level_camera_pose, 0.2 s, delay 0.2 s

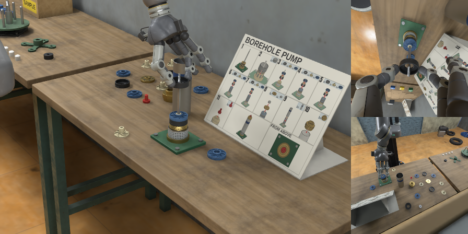R 21 601 1494, 30 91 -28, 66 1 75, 48, tips 0 -38 176, 30 99 175, 0 33 178, -30 95 177. Base. Camera 806, 1 44 90, 100 -2 0
R505650623530591472566501575048t500500500i500500500m500500500r500500500 B500500500

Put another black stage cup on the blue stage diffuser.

R505668624531591473566500575033t500510498m500486496
